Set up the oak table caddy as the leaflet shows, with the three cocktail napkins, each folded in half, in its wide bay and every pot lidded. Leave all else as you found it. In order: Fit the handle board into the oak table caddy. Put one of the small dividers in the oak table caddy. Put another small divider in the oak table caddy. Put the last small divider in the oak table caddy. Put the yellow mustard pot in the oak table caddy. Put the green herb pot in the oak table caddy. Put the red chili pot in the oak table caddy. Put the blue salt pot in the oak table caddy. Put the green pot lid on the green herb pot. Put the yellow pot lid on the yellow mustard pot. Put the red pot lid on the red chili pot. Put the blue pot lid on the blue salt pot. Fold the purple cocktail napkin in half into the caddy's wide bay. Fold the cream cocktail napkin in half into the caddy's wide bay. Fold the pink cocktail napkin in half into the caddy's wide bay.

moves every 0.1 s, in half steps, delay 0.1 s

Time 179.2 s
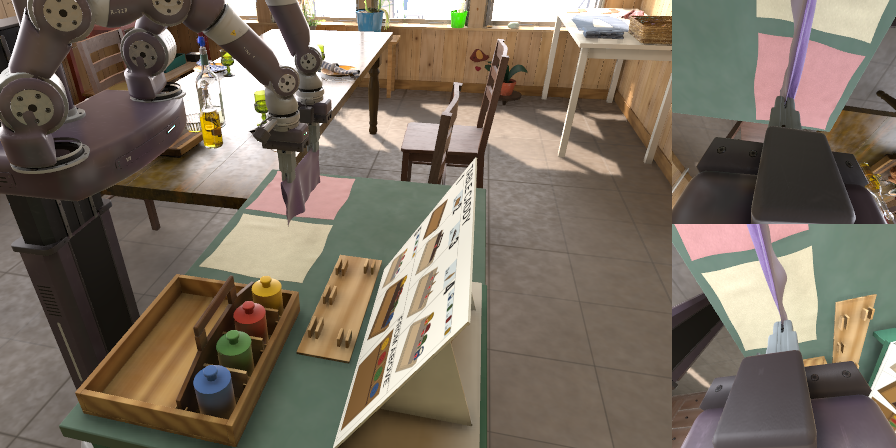C531 R474630516500600501596500472002e428526490 L486629558500600500404500528002e452511556

hold
hold
hold
hold
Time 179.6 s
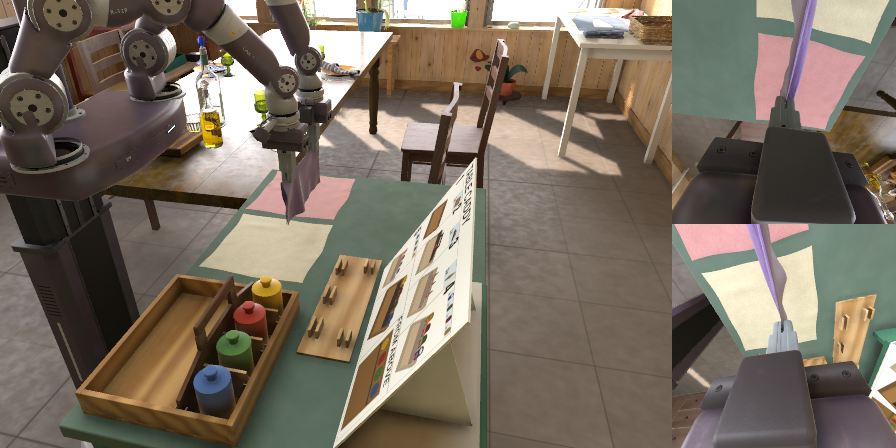C531 R474630516500600501596500472002e427526490 L486629558500600500404500528002e452511556

hold
hold
hold
hold
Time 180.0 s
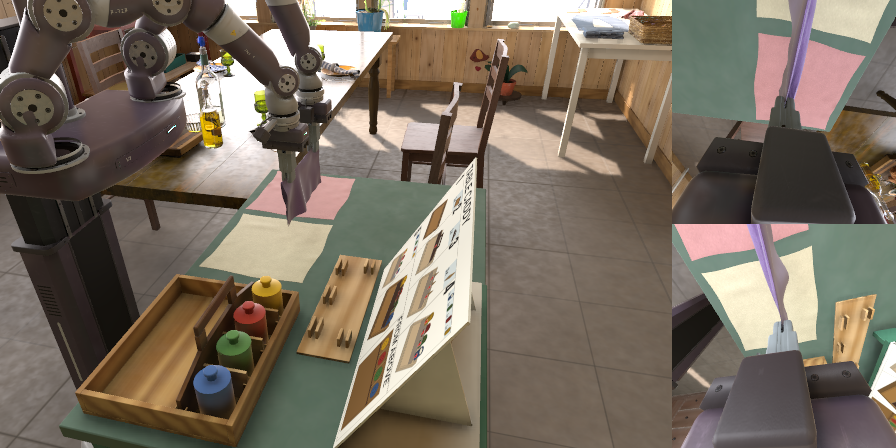C531 R474630516500600501596500472002e427526490 L486629558500600500404500528002e452511556

hold
R496498496 L498496498
R496498494 L496496494
R491496487 L489496487
R484494477 L482496479
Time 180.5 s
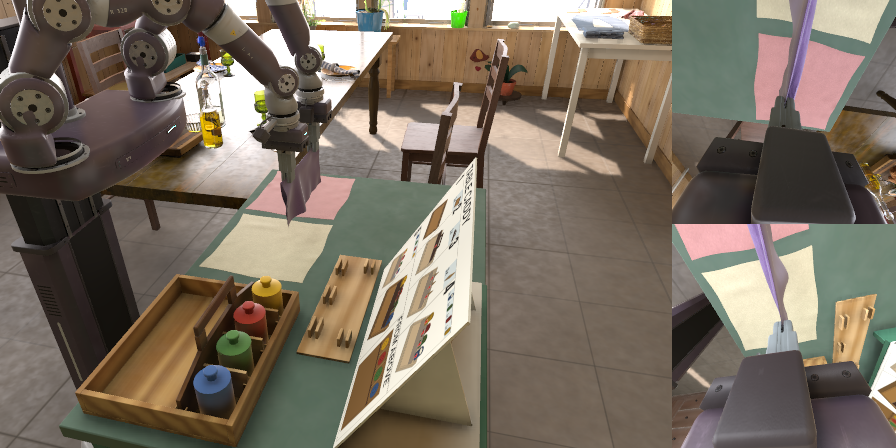C531 R474630515500600501596500472002e427526490 L486629558500600500404500528002e452510556

R475492466 L475494466
R466490454 L466492452
R462488445500498500500 L462490445500498500500
R457488439 L459488441
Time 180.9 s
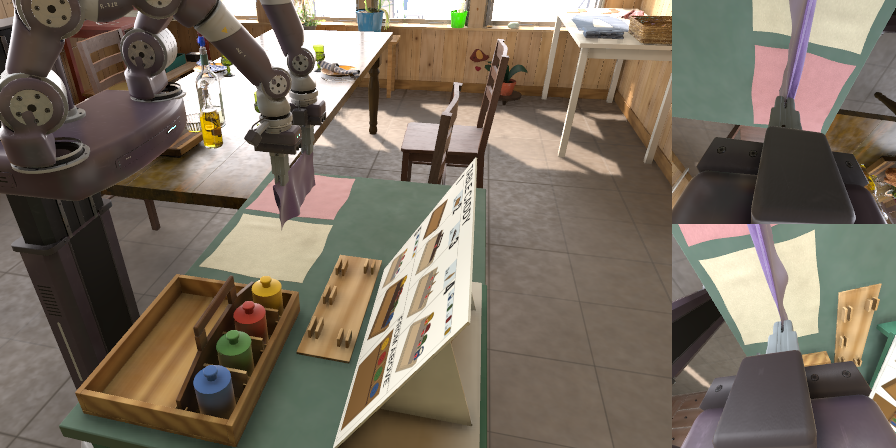C531 R469628509500600501596500472002e425521486 L482628552500600500404500528002e449508552

R457490437 L457490437
R459490437 L457490435
R463492437 L459492435
R467494434 L465494434
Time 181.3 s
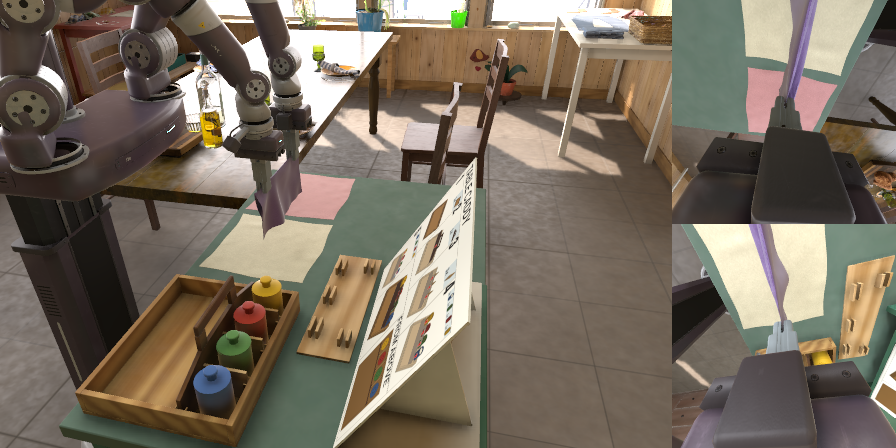C531 R461626496501600502596500473002e419515479 L473626539500600501404500527002e445505544

R469496432 L467496430498498500500
R469498430498498500500 L468496428
R471498432 L469496430
R471498432 L469496430
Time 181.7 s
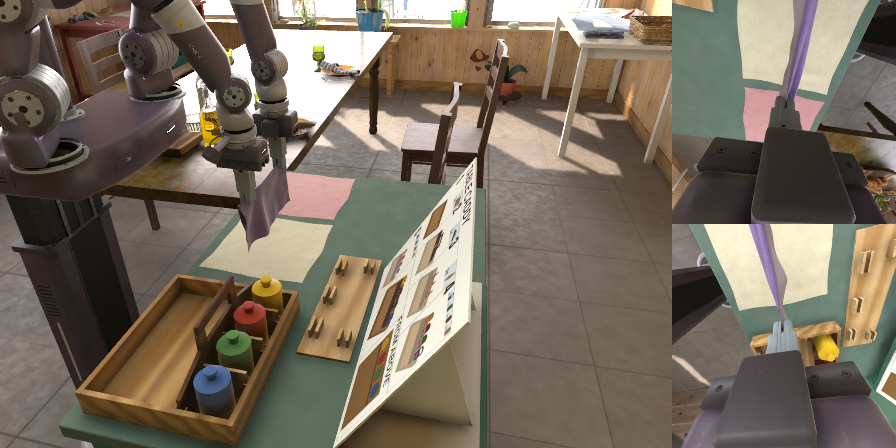C531 R455626482501600502596500474002e415511471 L467625525501600501404500526002e440504535

R473498430 L468498428498500502500
R471498430 L468498428
R471498432 L468498428
R471498432 L468496428
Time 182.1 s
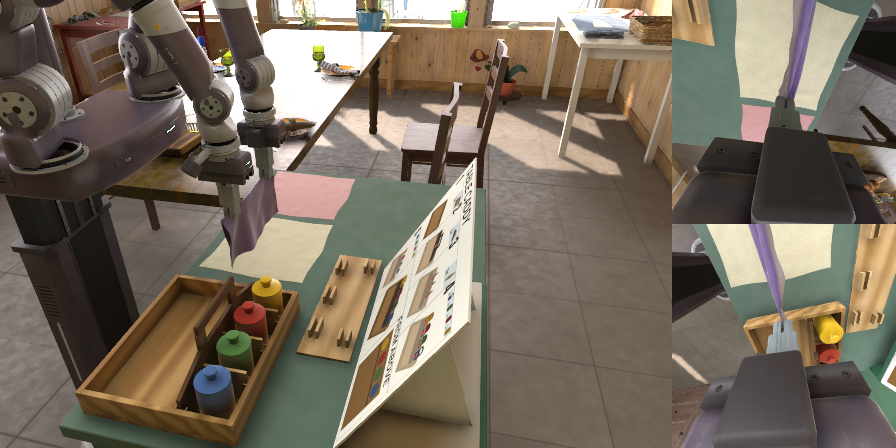C531 R449625467501600502597500474002e412509464 L461625510500600501403500526002e436504526

R473498432 L469496430
R475498432 L471496430
R473498432498498502500 L471498430
R473498432 L471498430498498500500
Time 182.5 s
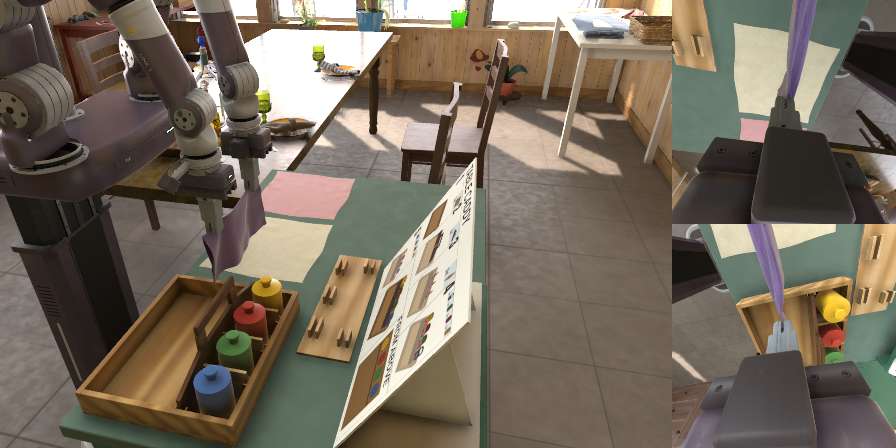C531 R444625453501600502596500474002e408507456 L455625496500600501403500526002e431505517

R473498432 L471498430
R473498432 L471498430
R475500432 L473498430
R477500430 L475500430
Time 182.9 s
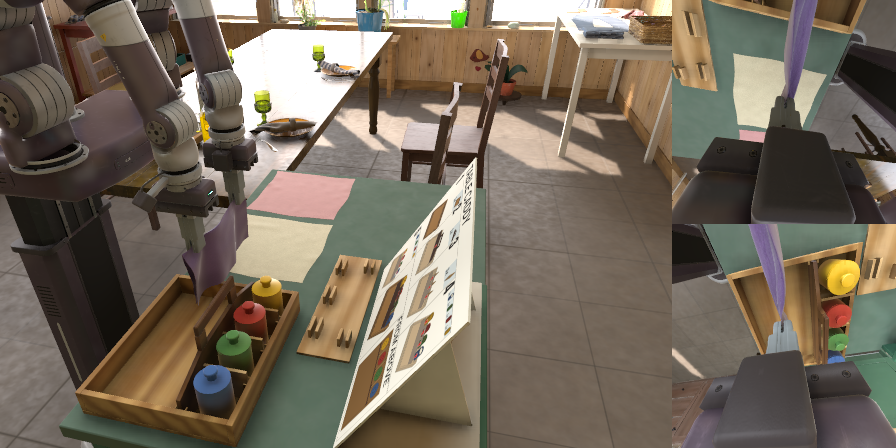C531 R438625436500600502597500475002e405507447 L449624479501600501403500525002e426508508

R481502429 L477502430
R481502431 L479502431498500502500
R481502431 L479502431
R481502429 L479502429
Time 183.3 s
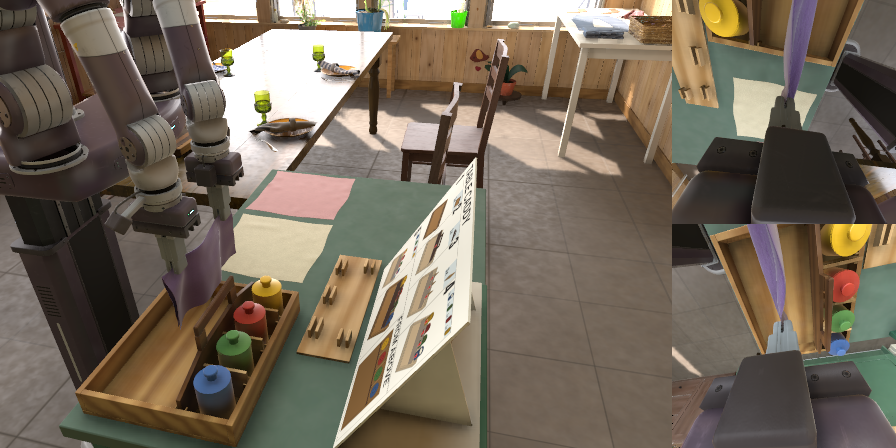C531 R434626423500600502597500475002e404508441 L445625466500600501403500525002e424512502

R481502429 L477502432
R481502431 L479500433
R483500437 L481502437
R486500443 L484502443
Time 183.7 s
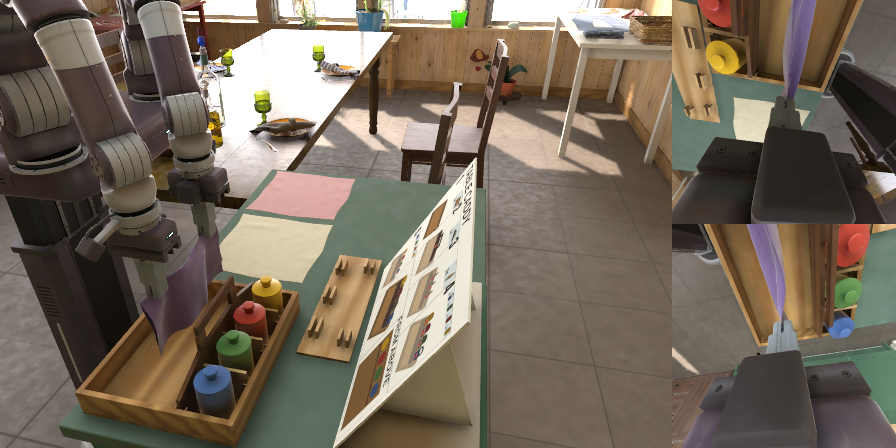C531 R430627409500600502597500475002e403510433 L441626451500600501403500525002e421518494

R489500457 L485500459
R492500473 L490498473
R495498486 L493500486
R498498494 L498498494
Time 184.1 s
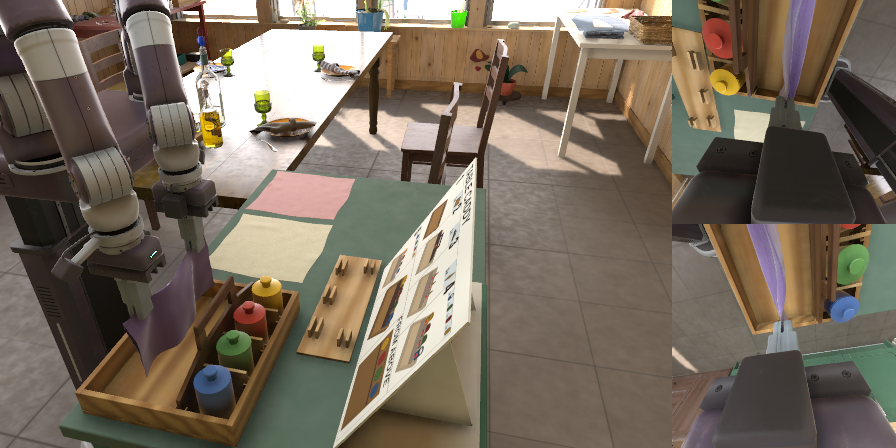C531 R427628399500600502597500475002e402512428 L438626441500600501403500525002e419523490

hold
L498498502
hold
hold
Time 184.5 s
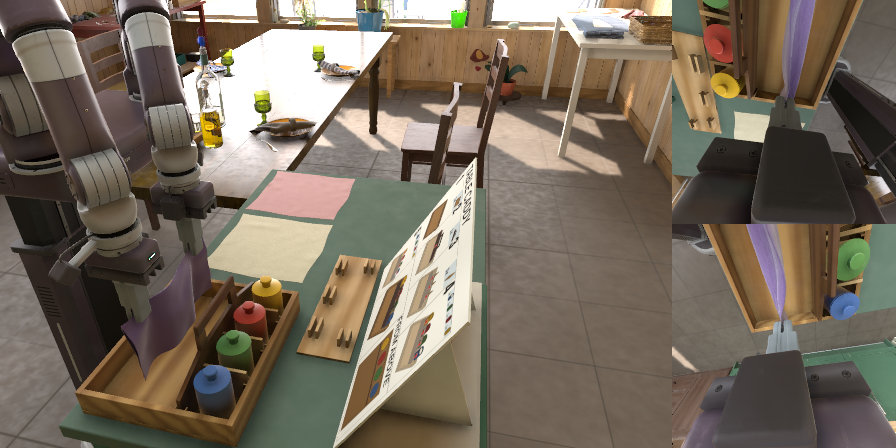C531 R427628398500600501597500475002e402512427 L438626440500600500403500525002e419523489

hold
hold
hold
R498496506 L500498506
hold
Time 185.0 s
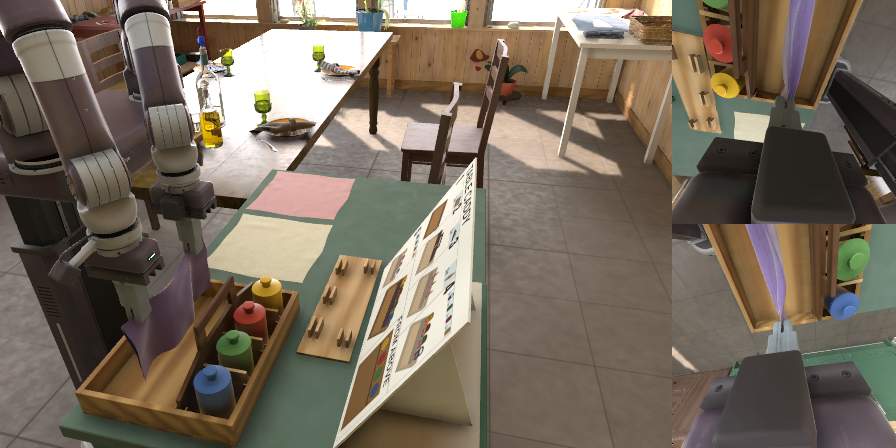C531 R427628398500600501597500475002e402512427 L438626440500600500403500525002e419523489

hold
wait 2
R500500502 L500500502
R504502502 L502502502
R510504501 L508506499
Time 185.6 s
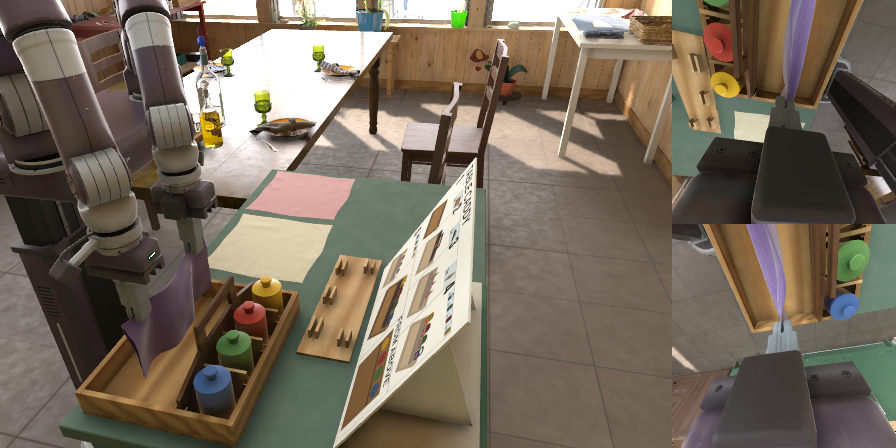C531 R427628398500600501597500475002e402512427 L438626440500600500403500525002e419523489

R514508499 L514510497
R520514496 L520514496
R524516494500498498500 L522518496
R526516494 L522520494
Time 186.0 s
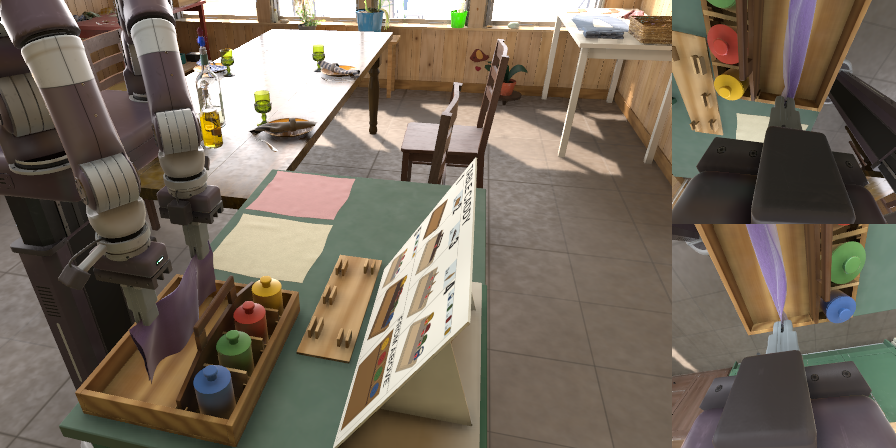C531 R430630397500600501597500475002e404514426 L441629439500600500403500525002e421526488

R524516494 L522520494
R522516494 L524518496
R522516496 L522518496
R518520497 L518520497
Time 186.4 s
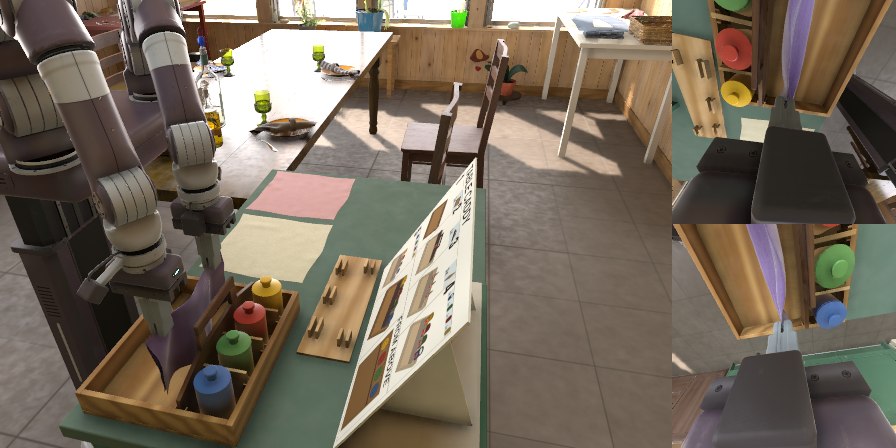C531 R436634396500600501597500475002e408518424 L446633438500600500403499525002e424532487

R512522499 L514522497
R504524500 L506526500
R494524502 L496526502
R484520505 L486522505
